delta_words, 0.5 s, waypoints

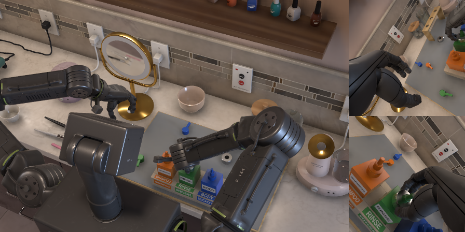R -29 1200 865, -1 100 0, 22 0 98, 28, tips 12 18 104, 21 58 105, 5 58 105, -9 35 47, -18 35 43. L -218 1062 961, 0 100 0, -84 0 -54, 44, tips 13 -11 105, 20 -67 106, 5 -67 105, -8 -34 56, -18 -33 49. Base. Camera 2192, -5 75 66, 100 6 0

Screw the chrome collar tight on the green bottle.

R left 1 cw 31 close 15t503521494i498489497m500490496r500500500l500500500 L left 1 open 1t500501500i500500500m500500500r500500500l500500500 B500500500
